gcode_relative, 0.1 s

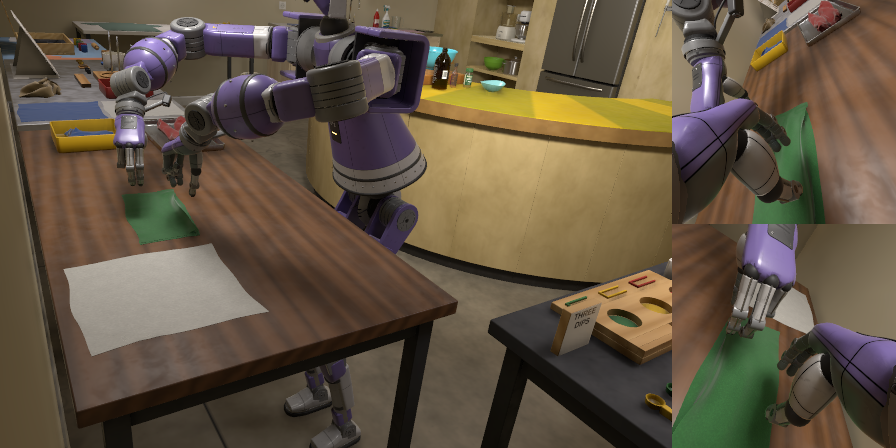R 542 -35 961, 2 5 -100, 29 96 6, 47, tips 15 16 124, 24 78 126, 7 78 126, -10 41 66. L 460 59 962, 3 -5 -100, -28 96 -6, 48, tips 15 -16 124, 24 -79 126, 7 -79 125, -10 -40 66. Base. Camera 757 1195 1409, -48 -77 -41, -87 49 8

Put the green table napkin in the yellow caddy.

T1 G91 G1 X1.8 Y9.8 Z-4.6 A-0.6 B0.4 C3.2 S47.6
T2 G91 G1 X2.0 Y-8.6 Z-4.5 A0.7 B0.1 C-3.4 S48.1
